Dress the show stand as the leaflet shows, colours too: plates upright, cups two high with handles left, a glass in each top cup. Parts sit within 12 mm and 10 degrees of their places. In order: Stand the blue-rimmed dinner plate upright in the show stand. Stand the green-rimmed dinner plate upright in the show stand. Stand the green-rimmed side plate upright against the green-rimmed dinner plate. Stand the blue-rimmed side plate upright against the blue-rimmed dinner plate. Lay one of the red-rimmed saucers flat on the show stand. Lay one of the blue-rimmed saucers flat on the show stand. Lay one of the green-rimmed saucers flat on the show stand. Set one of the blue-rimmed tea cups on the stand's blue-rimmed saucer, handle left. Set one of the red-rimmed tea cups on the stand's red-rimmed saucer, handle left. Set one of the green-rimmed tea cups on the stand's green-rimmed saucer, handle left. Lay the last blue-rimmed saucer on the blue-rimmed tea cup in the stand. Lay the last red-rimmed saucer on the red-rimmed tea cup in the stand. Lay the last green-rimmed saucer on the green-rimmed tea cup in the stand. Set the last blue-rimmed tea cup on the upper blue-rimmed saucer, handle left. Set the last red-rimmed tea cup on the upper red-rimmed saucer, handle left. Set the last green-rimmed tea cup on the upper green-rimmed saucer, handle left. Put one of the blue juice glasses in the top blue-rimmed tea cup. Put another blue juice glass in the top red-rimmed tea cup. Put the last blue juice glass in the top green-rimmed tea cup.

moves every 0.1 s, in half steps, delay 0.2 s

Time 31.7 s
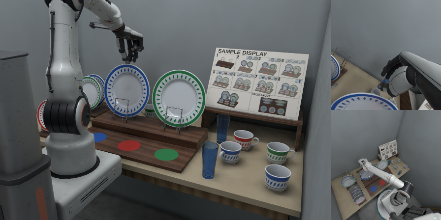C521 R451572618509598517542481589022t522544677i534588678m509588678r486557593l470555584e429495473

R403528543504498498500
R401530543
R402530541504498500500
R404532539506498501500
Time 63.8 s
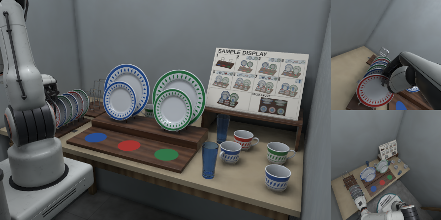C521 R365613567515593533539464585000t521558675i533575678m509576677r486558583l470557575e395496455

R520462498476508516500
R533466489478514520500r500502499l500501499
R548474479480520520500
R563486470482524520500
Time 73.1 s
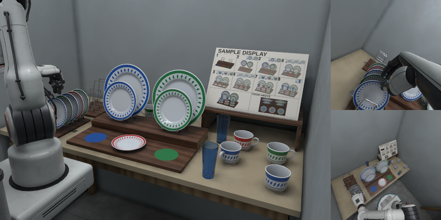C521 R368604576517592535538461584018t521547677i534586678m509587678r485557594l469556585e396495455

R506518497500498502500
R508528497
R508532497
R504532498
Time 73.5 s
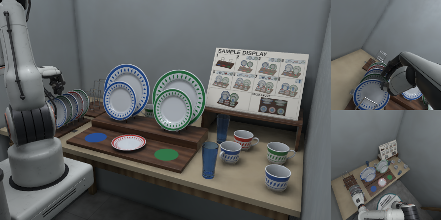C521 R368606576516592535538461584018t521547677i534586678m509587678r485557594l469556585e396495456

R502524500t500506500i500494500m500494500
R502514500
R502506498t500506500i500493500m500494500
Rt500505500i500493500m500494500
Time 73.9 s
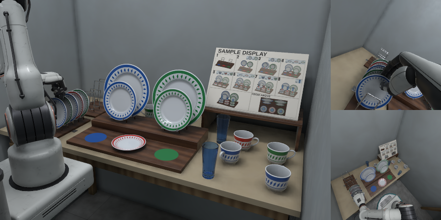C521 R369613576516592535538461584015t521549677i534585679m509585678r485557594l469556585e394496459

Rt500505500i500493500m500494500
Rt500505499m500494499
Rt501508497i499495497m500496497r500500499l501500499
Rt503522491i497488494m499490494r500500496l501500497
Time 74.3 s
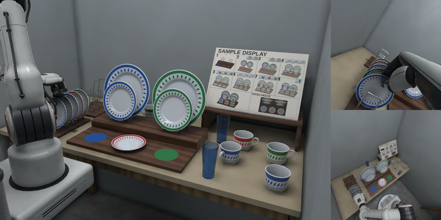C521 R369614576516592535538461584001t521555677i534577679m509577679r485557594l469556585e393497460

Rt505536484i495482492m498485491l501501496
R500498500t505538482i495481492m498483491r500500496l501501496
Rr500500496l501501496
Rm500483491r500501496
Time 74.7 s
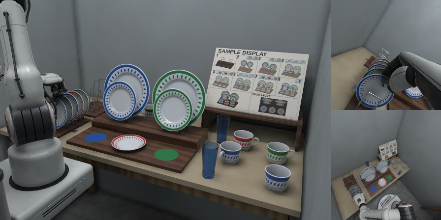C521 R369614576516592535538461584000t521557676i534576678m508576678r486557591l470556582e393497460

Rr500501496l500501497
Ri495480491r500501496l500501497
hold
R504496498r500501496l500501497
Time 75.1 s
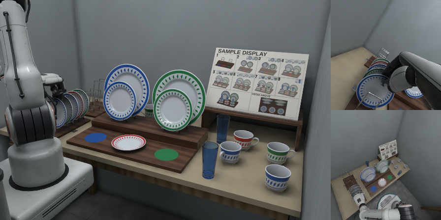C521 R369614576516592535538461584000t521558676i534575678m509576677r486558586l470557577e393497460

hold
hold
Rr500502498l500501498
hold
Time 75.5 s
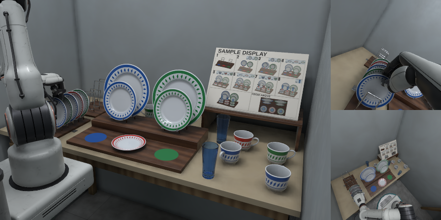C521 R369614576516592535538461584000t521558676i534575678m509576678r486558582l469559574e394497460

hold
R502496500
R502492500498500502500
R502482502492500503500
R504470504485500507500
R505458509481500508500
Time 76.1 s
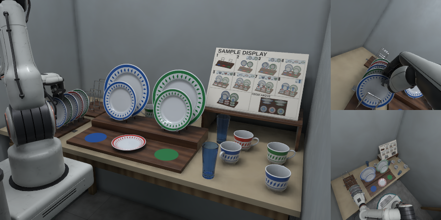C521 R369614576515593534538462584000t521558676i534575678m509576678r486560580l469560572e394496460

R507448511479500510500
R507436513483500508500
R507428513489500505500
R509430511494496499500
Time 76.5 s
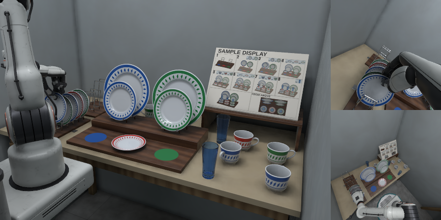C521 R370606577510597522540476588000t521558676i534575678m509576677r486560580l469560572e398495456

R511440507494490495500
R512462501491482493500
R513480495487476491500
R515494489485472488500
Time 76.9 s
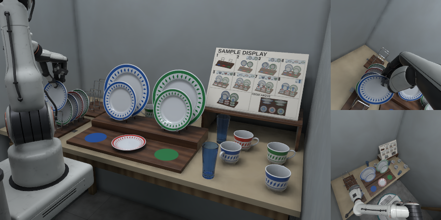C521 R371592580509598516537482591000t521558676i534575678m509576677r486560580l469560572e401494451

R518500484485468487500
R518506482485468487500
R518510480485468488500
R518514480483468488500
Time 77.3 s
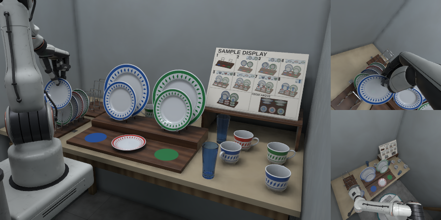C521 R374590578515599508516490598000t521558676i534575678m509576677r486560580l469560572e402494449

R520518480483468486500
R520520480485466487500
R520524478485466488500
R520524478485468488500
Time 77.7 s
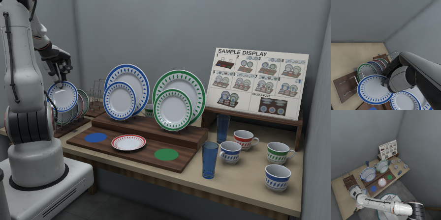C521 R378594573523597501492501600000t521558676i534575678m509576677r486560580l469560572e403494448

R520526478483468488500
R520526478483468488500
R520528478485466488500
R520528476485466488500
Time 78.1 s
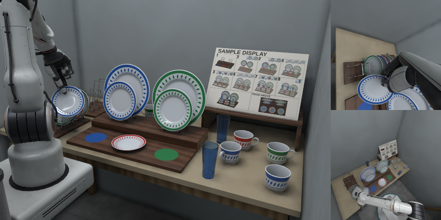C521 R383599569533594497468514594000t521558676i534575678m509576677r486560580l469560572e404494449

R522526476485466488500
R522526478485468488500
R522528476485468488500
R522528476485466488500
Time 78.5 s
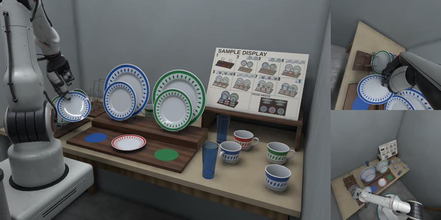C521 R388605564542591496447528580000t521558676i534575678m509576677r486560580l469560572e404494450

R522528476485466488500
R520528478485466490500
R522526478485468490500
R522526478485468490500
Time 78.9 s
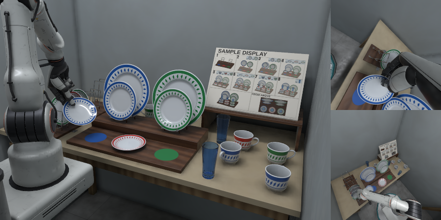C521 R393612559551586498432541561000t521558676i534575678m509576677r486560580l469560572e404495453

R522528476483466488500
R522528476485466488500
R524526478485466490500
R524526476485466490500
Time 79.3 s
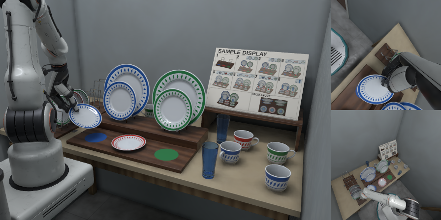C521 R397618555557582503423552537000t521558676i534575678m509576677r486560580l469560572e403495457

R522526478485468490500
R520526478485468490500
R520526482485466490500
R518524484485468490500
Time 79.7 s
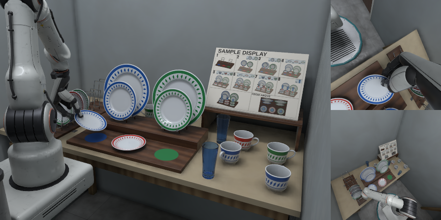C521 R403624551561579509421560511000t521558676i534575678m509576677r486560580l469560572e403496460

R513522485487474493500
R509514489490482495500
R507508493494488495500
hold
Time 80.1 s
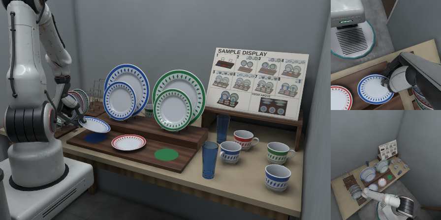C521 R406629548563576516425565485000t521558676i534575678m509576677r486560580l469560572e402497465

hold
hold
R500508498
R500520498502502500500
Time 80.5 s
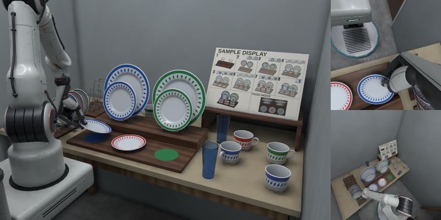C521 R407631547563576517427565480000t521558676i534575678m509576677r486560580l469560572e402497466

R502532498502504500500
R502536498504504500500
R502532496
R500520496t504528488i496485494m499487493r499501500
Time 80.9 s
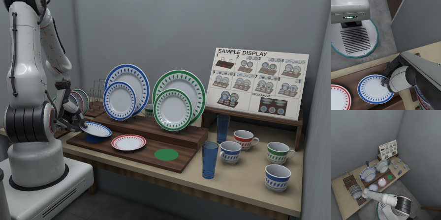C521 R407636547563575517427566482000t521558676i534575678m509576677r486560580l469560572e402498469

R500510498t501510497i499495498m500495498r500501500
R500506498t500499500i500501500m500501500r500499500
R502504498t500499500i500501500r500499500
R502500498t500498500i500501500m500501500
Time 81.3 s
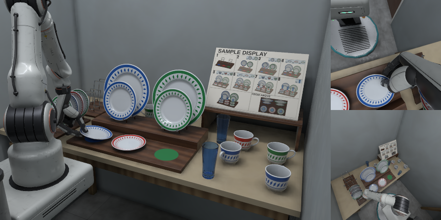C521 R407640547564575517427566483000t521557676i534576678m509577678r486561580l469560572e401499472

Ri500502499m500502499
Rt500495500i500506500m500505500r500500502l500499502
Rt500494500i500508500m500506500r500499503l501496504
Ri500505500r500498508l500498506
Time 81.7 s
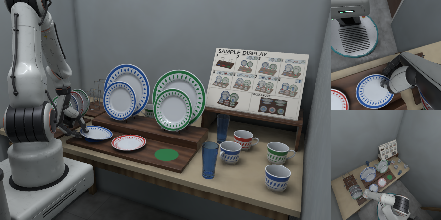C521 R407641547564575517427566483003t521554676i534579678m509579678r486560580l469560572e401499472

Ri500501500r500499506l501497505
Rr500499504l501499507
Rm499500499r500500503l501499506
R498498498r500500503l500501504
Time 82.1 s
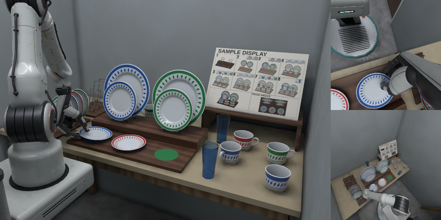C521 R407641547563575517427566483015t521549676i534585678m509585678r486558587l469556579e401499472

R492498497r500500503l501500502
R482498494m500499500r500500503
R471496489
R467486487r500499502
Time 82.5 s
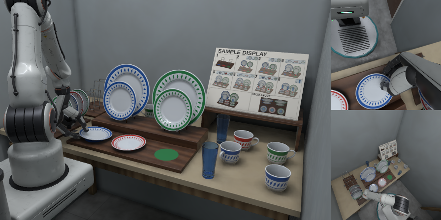C521 R406641547564575517427566483015t521549676i534584678m508585677r486558591l470556584e401499472

R469474489
R475462494500504502500
R480456496504508504500t500498500i500501500m500501500
R484458502510516505500i500502500m500502500
